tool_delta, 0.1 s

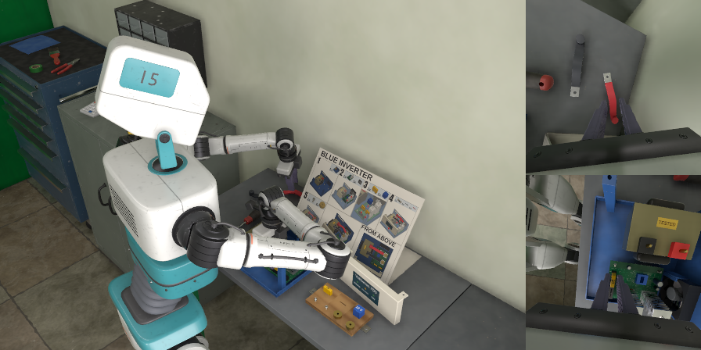R -9 1230 1260, 0 100 0, 73 0 69, 16. L 70 1221 1667, 11 95 29, 36 -31 88, 29. Base. Camera 1285, -2 58 82, 100 4 0

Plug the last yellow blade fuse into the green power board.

R500500483500500500507 L500500500 B500500500
